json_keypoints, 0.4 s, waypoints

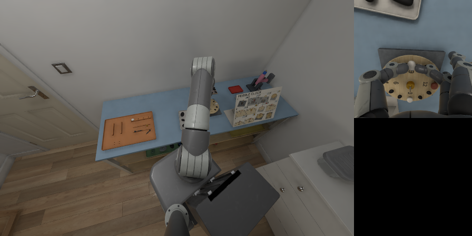R 464 -486 59, 0 0 -100, 93 -36 0, 13, tips 0 -22 158, 30 95 177, 0 14 160, -30 95 177. Base. Head -34 57. Camera -2 118 940, 46 -31 -83, -56 -83 0
{"arm": {"points": [464.7, -486.0, 179.0, 449.2, -480.3, 59.0, 479.6, -492.1, 59.0], "thumb": [0.0, -22.0, 158.4], "index": [30.3, 94.7, 176.6], "middle": [0.0, 13.9, 160.3], "ring": [-30.3, 95.0, 176.5]}, "base": [0.0, 0.0, 0.000], "head": [-0.592, 0.988]}

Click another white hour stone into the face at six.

{"arm": {"points": [463.3, -488.5, 179.0, 453.7, -485.2, 59.0, 472.3, -492.4, 59.0], "thumb": [0.0, -16.0, 155.2], "index": [30.3, 95.0, 176.3], "middle": [0.0, 6.8, 157.5], "ring": [-30.3, 95.3, 176.1]}, "head": [-0.590, 0.987]}
